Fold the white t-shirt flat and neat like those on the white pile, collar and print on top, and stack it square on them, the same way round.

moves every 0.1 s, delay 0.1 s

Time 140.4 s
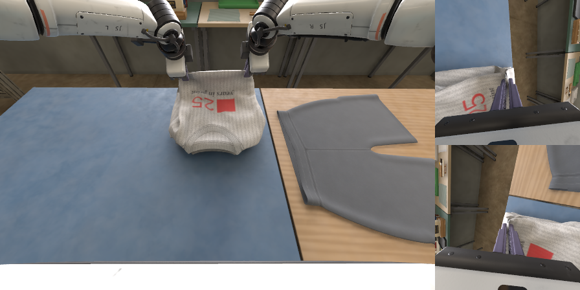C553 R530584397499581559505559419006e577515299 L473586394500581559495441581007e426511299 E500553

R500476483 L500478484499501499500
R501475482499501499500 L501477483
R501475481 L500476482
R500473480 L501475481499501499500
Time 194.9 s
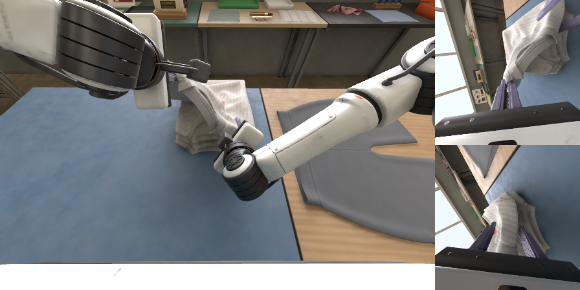C553 R513599340499550586443571458055e577531302 L475557348499556583500583444006e410485277 E500553

R497497497500500500460
R497500497500500500490
R498501498500500500495
hold
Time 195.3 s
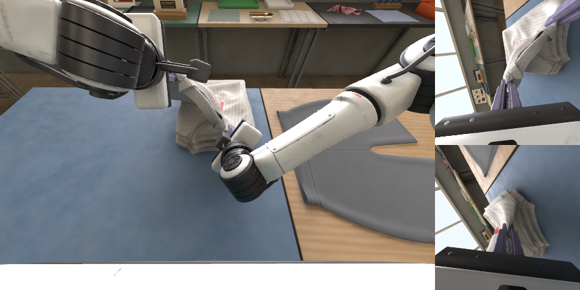C553 R512598339499550586443571458006e576531302 L475557348499556583500583444006e410485277 E500553

R500500500500500500494
hold
hold
hold
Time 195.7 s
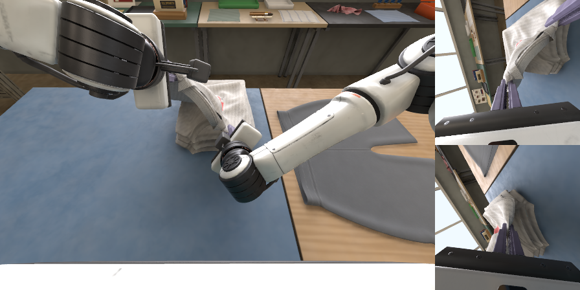C553 R512598339499550586443571458007e576531302 L475557348499556583500583444006e410485277 E500553

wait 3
R504497501500499498500
R508492503500498495500
R512487506500496493500
R515484507500495491500
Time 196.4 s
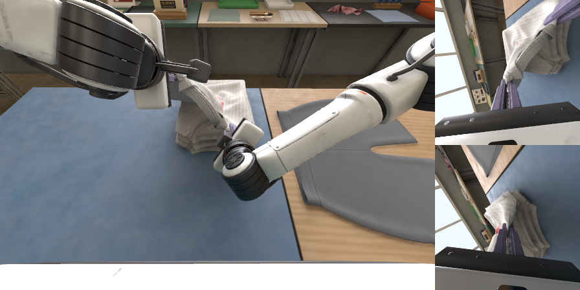C553 R513596340500550586446573457007e577529302 L475557348499556583500583444006e410485277 E500553

R517481508500494490500
R517479510500494490500e518473489
R515480510500494490500e516473489
R513481509500495490500
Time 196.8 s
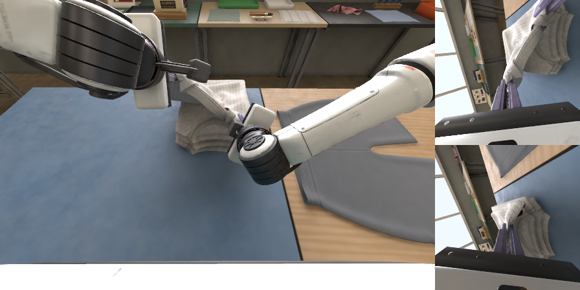C553 R520588344499551586461579453007e585518298 L475557348499556583500583444006e410485277 E500553

R510484508500496492500
R507488506500497495500
R503493503501498497500
hold
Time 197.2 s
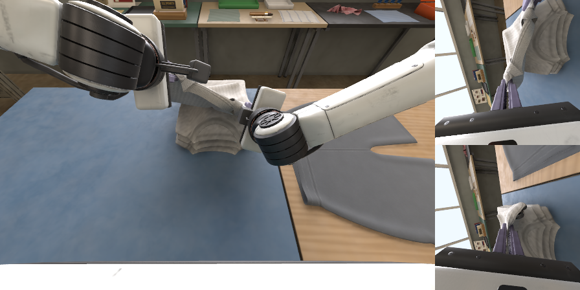C553 R525582347500551586474583451007e590511294 L475557348499556583500583444006e410485277 E500553

hold
hold
hold
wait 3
R501494502500499499500 L500497502
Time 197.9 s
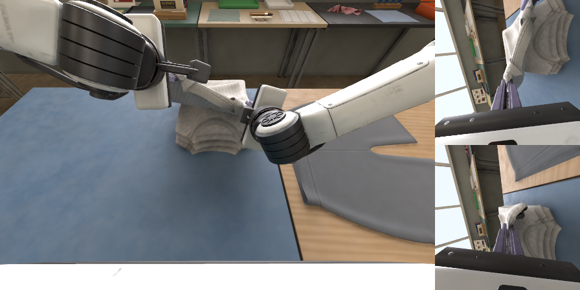C553 R525581347500550587475584452007e590511294 L475557348499556583500583444006e410485277 E500553

R502488505499499498500 L500493504
R503481507499498496500 L500490506
R503476509499497495500 L499488508
R504472512499497495500e508479486 L499486512
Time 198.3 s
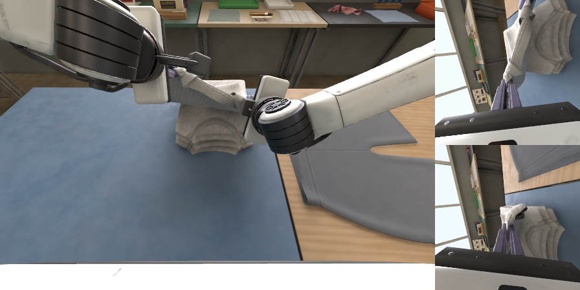C553 R526577349500551586478584450007e592507292 L475555349499556583500583444006e409484277 E500553

R504468515499497494500e508478485 L499484514501500500500
R505465517499496494500e508480484 L499482516
R505463518499496494500e507482484 L499481517
R503463520499496494500e504484487 L499481520501500500500
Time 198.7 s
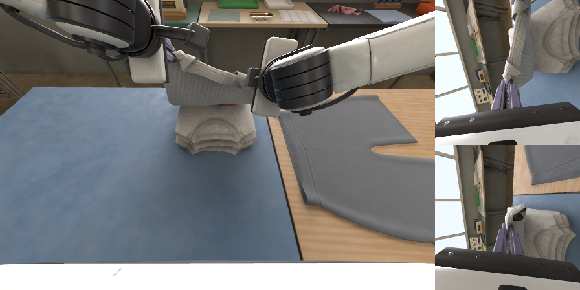C553 R528563355500552585488585448007e596498285 L474548355499556583500583444006e409483275 E500553

R502463523500497495500e501486490 L499481522
R501463525500498496500 L499481523501500500500
R500464525500498497500 L500481524
R500465526501498497500 L500481526501500500500e508499503
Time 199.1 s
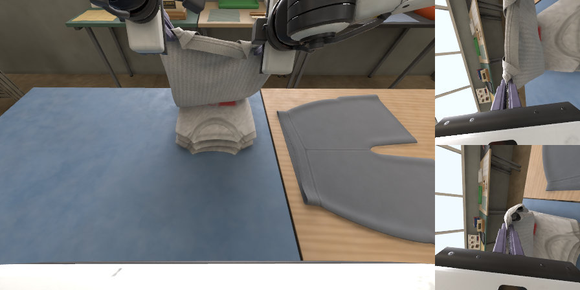C553 R529547365500554584497584446007e596492281 L474539365499555583500583445006e410483275 E500553

R500468527501498497500 L500481527
R500470527 L499482527
R499472527501499498500 L499484527501500500500
R499475526501499498500 L500485526
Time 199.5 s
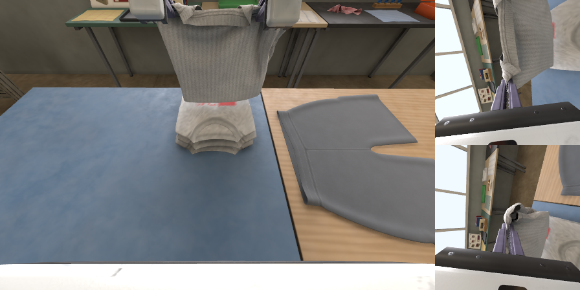C553 R529533377500554584501584446007e593490281 L474531376499555584500584445006e413483278 E500553

R500478524501499499500 L500487524
R500481522e488498504 L500488522
R500485519 L500490519502500500500
R499488515 L500492515
